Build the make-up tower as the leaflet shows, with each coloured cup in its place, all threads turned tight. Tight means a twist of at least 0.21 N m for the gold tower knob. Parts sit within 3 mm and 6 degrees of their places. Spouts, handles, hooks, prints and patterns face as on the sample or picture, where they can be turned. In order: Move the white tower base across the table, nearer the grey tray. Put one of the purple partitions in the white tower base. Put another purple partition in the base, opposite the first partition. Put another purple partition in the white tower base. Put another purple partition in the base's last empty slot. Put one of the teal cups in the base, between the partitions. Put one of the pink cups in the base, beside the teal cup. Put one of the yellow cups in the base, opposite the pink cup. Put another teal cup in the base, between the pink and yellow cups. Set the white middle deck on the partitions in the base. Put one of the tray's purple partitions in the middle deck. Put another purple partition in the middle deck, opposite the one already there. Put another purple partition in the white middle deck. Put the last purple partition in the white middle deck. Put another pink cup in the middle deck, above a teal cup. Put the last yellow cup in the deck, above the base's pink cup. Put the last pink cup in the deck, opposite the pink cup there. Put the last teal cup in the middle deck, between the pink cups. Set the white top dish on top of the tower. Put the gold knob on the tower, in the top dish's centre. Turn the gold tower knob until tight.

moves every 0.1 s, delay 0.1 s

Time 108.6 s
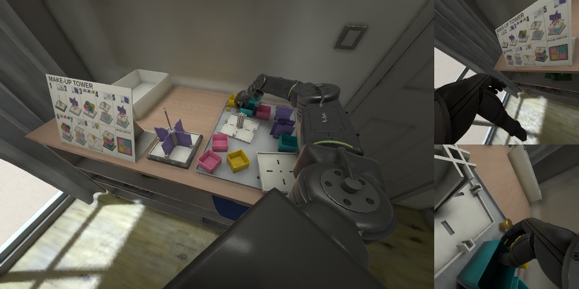C549 R538626425513594531406501535018t512524605i520555605m505555605r492534556l482533550e571563337 L381575279500600500561500421080t513510603i518411604m503410605r489410602l476412586e395515186 E462549

Rt500505500i500495500m500495500
Rt500505500i500494500m500495500
Rt500505500i500494500m500495500
Rt500505500i499494500m500495500
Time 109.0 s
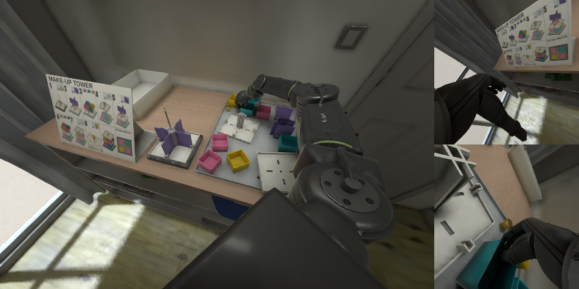C549 R537626425513594531406501535005t512530605i520548606m505548605r492534556l482533550e571563337 L381575279500600500561500421080t513510603i518411604m503410605r489410602l476412586e395515186 E462549

R500497498t500505500i499495500m500495500
R500489498t500502499i499498499m500499500
R500479498501499500500t502519491i498490495m499493495r500500499l500500499
R498467494501495500500t505535479i495482490m498485490r500500497l500500498
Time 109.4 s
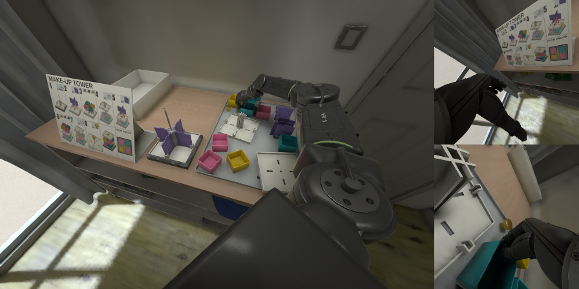C549 R537624425513594531406502535000t512532605i520544606m505545606r492534556l482533550e572562336 L381575279500600500561500421080t513510603i518411604m503410605r489410602l476412586e395515186 E462549

R496459488500491500500t508543467i494478486m498480485
R491452477500485500500t508541469i494479487m498480486l500500498
R485448466500480500500t509541469m497479486r500500498l500500498
R480449456501477500500r500500498
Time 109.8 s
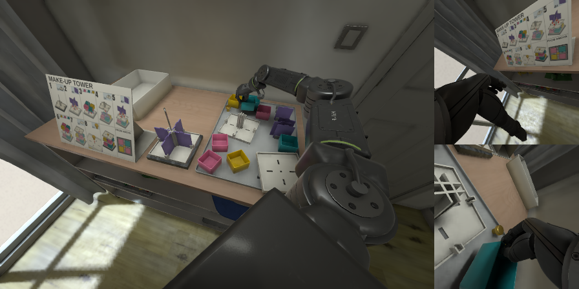C549 R535612421509594533403501524000t511535604i520543605m505545604r492534553l482533548e578558333 L381575279500600500561500421080t513510603i518411604m503410605r489410602l476412586e395515186 E462549

R475453450501475500500i494478487r500500498l501500498
R471460446501475500500
R468466443501474500500r500500498l500500498
R466472441500474500500
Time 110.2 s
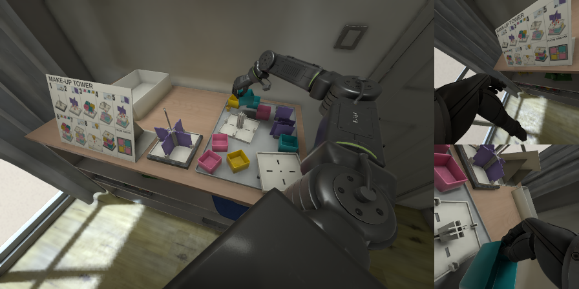C549 R527597406500593536400501498000t512535603i520543605m506545605r492533551l483533546e586555328 L381575279500600500561500421080t513510603i518411604m503410605r489410602l476412586e395515186 E462549

R464477440500474500500e508495493
R462481439500474500500r500501498l500501498e504495496
R460485439500474501500e501495499
R459488439500474501500
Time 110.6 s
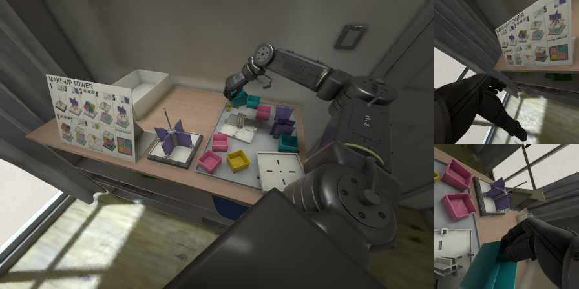C549 R515590388491593536405502470000t512535603i520543605m506545605r492534549l482534544e589554326 L381575279500600500561500421080t513510603i518411604m503410605r489410602l476412586e395516186 E462549

R459491439499475501500
R459494439499475501500r499501499l500501500
R458495438499475501500
R458497438499475500500
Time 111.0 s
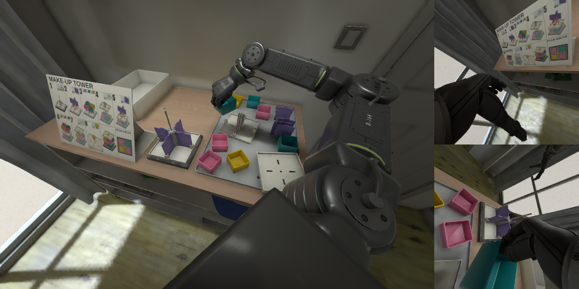C549 R501587369481593532417501445000t512535603i520543605m506545605r492535548l482535543e587553328 L381575279500600500561500421080t513510603i518411604m503410605r489410602l476412586e395515186 E462549

R457499438499475500500e479494514
R457501439499475500500e474491516
R457502440499475500500
R457504441499474500500
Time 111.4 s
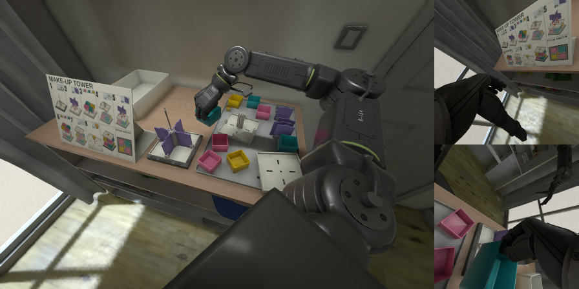C549 R487587350473593525434501424000t512535603i520543605m506545605r491535547l482535543e580551332 L381575279500600500561500421080t513510603i518411604m503410605r489410602l476412586e395515186 E462549

R458506442499474500500
R460513448499474499500
R464520456499476499500e453498517
R471533473500479499500
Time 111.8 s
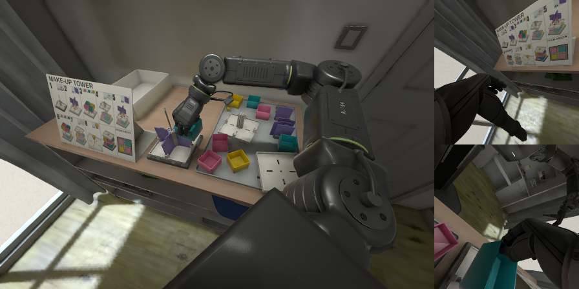C549 R474590332468593516458502409000t512535603i520543605m506545605r491535547l482535543e566550339 L381575279500600500561500421080t513510603i518411604m503410605r489410602l476412586e395515186 E462549

R479542490500483499500
R488543503500488499500
R495537509500492500500
R499528509
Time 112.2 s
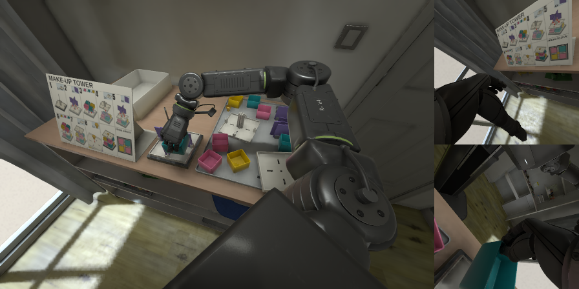C549 R467602328467594510476502403000t512535603i520543605m506545605r491535547l482535543e557553342 L381575279500600500561500421080t513510603i518411604m503410605r489410602l476412586e396515186 E462549

R500519508
R501511504t509540470m498478485r500501499
R501505502
hold
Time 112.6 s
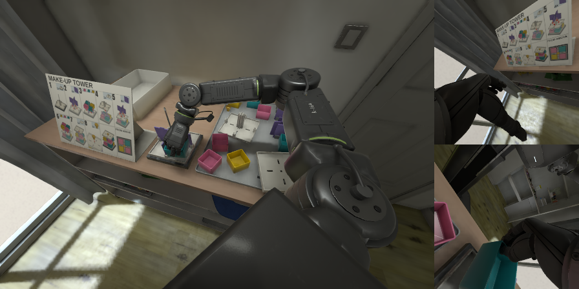C549 R467608331467594509478501402000t512535604i520543605m505545605r491536547l482535543e556556342 L381575279500600500561500421080t513510603i518411604m503410605r489410602l476412586e395515186 E462549

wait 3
R500499499
R500499500500501500500
R500500501498503501500
R499500503497506501500
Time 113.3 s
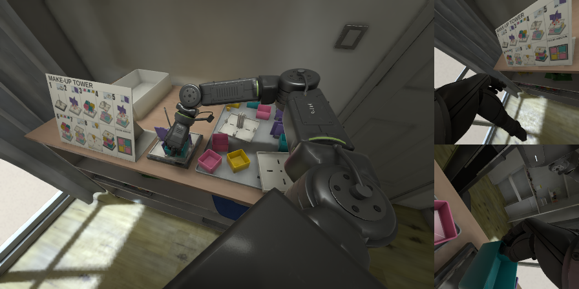C549 R467609331467594509478501403000t512535604i520543605m505545605r491536547l482535543e556556342 L381575279500600500561500421080t513510603i518411604m503410605r489410602l476412586e395515186 E462549

R499501505495508502500
R499502506495508502500
R498504507496507502500
R497505507
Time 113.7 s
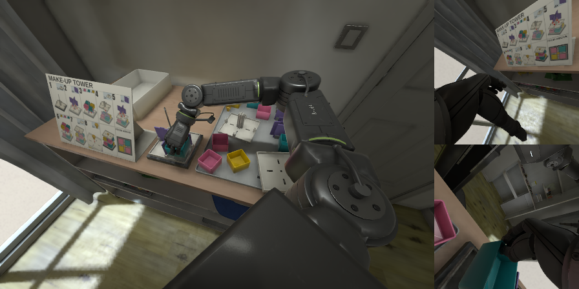C549 R466609333466594507470496405000t512535604i520543605m505545605r491536547l482535543e558558342 L381575279500600500561500421080t513510603i518411604m503410605r489410602l476412586e395515186 E462549

R496507507e495502501
R497509505500501501500e495502501
R499511503
R500511502
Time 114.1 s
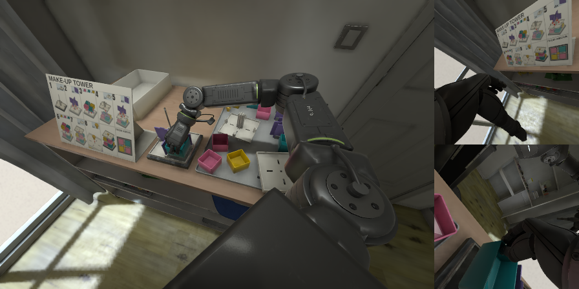C549 R465612335465593507467494406000t512535604i520543605m505545605r491536547l482535543e556559342 L381575279500600500561500421080t513510603i518411604m503410605r489410602l476412586e395515186 E462549

R499510502
R499510502
R499511502
R500511500
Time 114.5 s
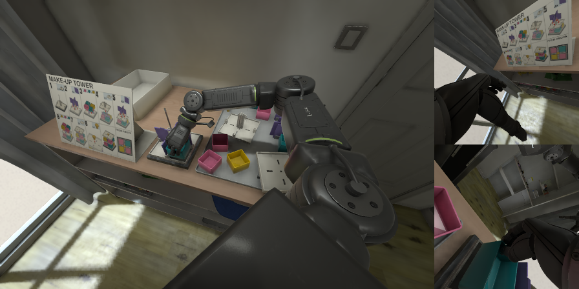C549 R464616336465593507467494406000t512535604i520543605m505545605r491536547l482535543e555561342 L381575279500600500561500421080t513510603i518411604m503410605r489410602l476412586e395515186 E462549

R501510499
R501507498
R501504498
hold
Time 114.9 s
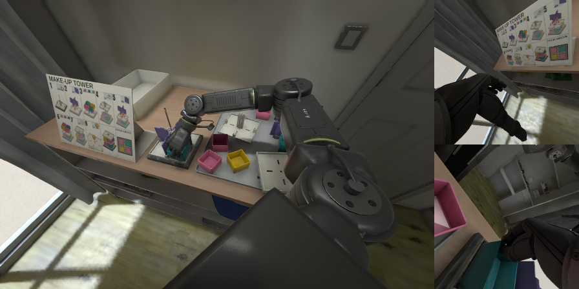C549 R464619336465593507467494406000t512535604i520543605m505545605r491536547l482535543e555562342 L381575279500600500561500421080t513510603i518411604m503410605r489410602l476412586e395515186 E462549

R501500499
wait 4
R502499500
hold
hold
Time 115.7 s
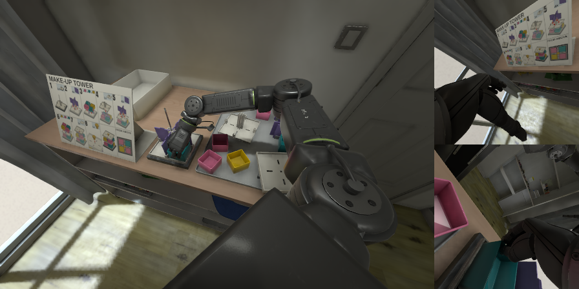C549 R464620336465593507467494406000t512535604i520543605m505545605r491536547l482535543e556562342 L381575279500600500561500421080t513510603i518411604m503410605r489410602l476412586e395515186 E462549

hold
R501500499t507532480i495483490m499483489
R500501499t502512496i498494498m500494497
R500500499t500499500i500501500m500501500
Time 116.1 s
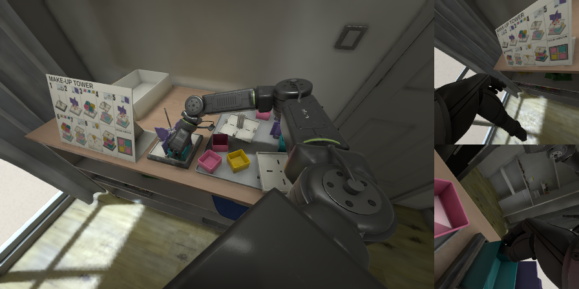C549 R465620336465593507467494406000t512534604i520544605m505545605r491536547l482535543e556562342 L381575279500600500561500421080t513510603i518411604m503410605r489410602l476412586e395515186 E462549

Rt500499500i500501500
R501498499t500499500i500502500m500502500
R501497499t500499500i500502500m500502500
R501491499t500495500i500506500m500506500r500499501l500499501
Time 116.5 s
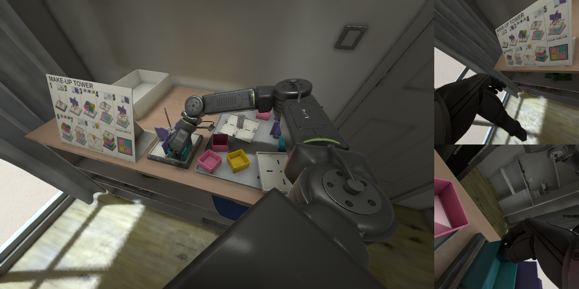C549 R465620336465593507467494406003t512532604i520546606m505547605r491536547l482535543e556562342 L381575279500600500561500421080t513510603i518411604m503410605r489410602l476412586e395515186 E462549

R501485499t501490500i500509500m500509500l500500502
R502479498499502499500t501492500m500507500r500500504l500499503
R505475497499504497500r500499503l501498505e505485500
R514474493499508495500r500499506
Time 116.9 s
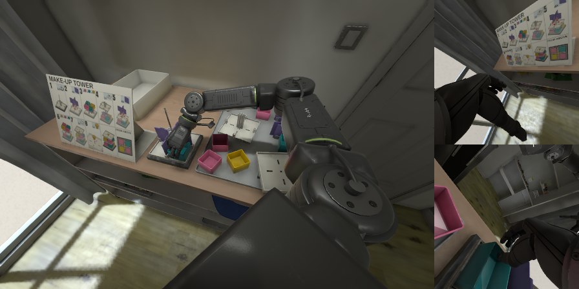C549 R465614336466594507465494406019t513524604i520555606m505555605r491535550l481534546e557560342 L381575279500600500561500421080t513510603i518411604m503410605r489410602l476412586e395515186 E462549

R524477488498512492500l500500502
R537487483497513490500r500500504l500500501
R546498479497513488500r500500502l500500501
R550510479497511488500
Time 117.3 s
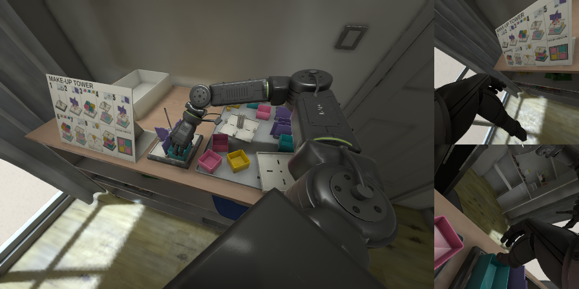C549 R475609331476597509453496412020t513523604i520555606m505555605r491534555l482533549e566555339 L381575279500600500561500421080t513510603i518411604m503410605r489410602l476412586e395515186 E462549

R548517481497509488500
R541520485497507490500l501500501
R532518488497506492500
R524514491498505494500
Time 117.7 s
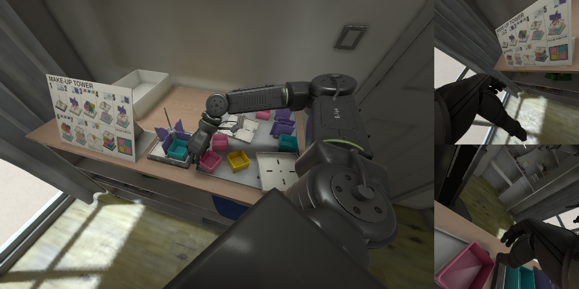C549 R489615326488599507445500417020t513523604i520555606m505555605r492534555l482533550e577557335 L381575279500600500561500421080t513510603i518411604m503410605r489410602l476412586e395515186 E462549

R518510493498504496500
hold
R506503497
hold
